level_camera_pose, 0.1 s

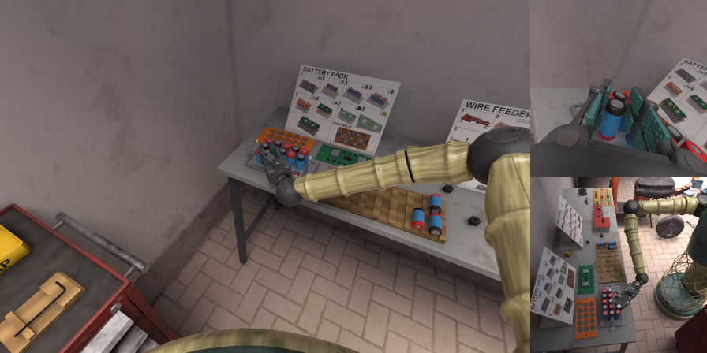R 9 567 740, -29 6 96, 95 -14 29, 31. Base. Camera 666, 0 68 73, 100 0 0
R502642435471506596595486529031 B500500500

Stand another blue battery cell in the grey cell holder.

R504642435471505595595494530020
